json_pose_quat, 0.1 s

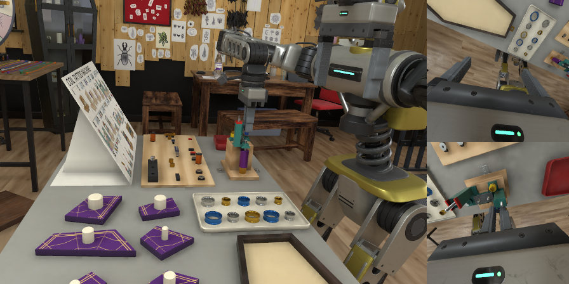R 278 -166 128, -1 0 -100, -18 -98 0, 11. L 328 252 319, 0 0 -100, 0 -100 0, 110. Base. Camera 728 706 383, -35 -89 -30, -94 35 7
{"right": {"position": [0.278, -0.166, 0.128], "rotation": [0.001, -0.996, 0.092, 0.003], "gripper": 0.011}, "left": {"position": [0.328, 0.252, 0.319], "rotation": [0.000, -1.000, 0.000, 0.000], "gripper": 0.110}, "base": [0.000, 0.000, 0.000]}

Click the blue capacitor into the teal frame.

{"right": {"position": [0.279, -0.167, 0.125], "gripper": 0.000}}
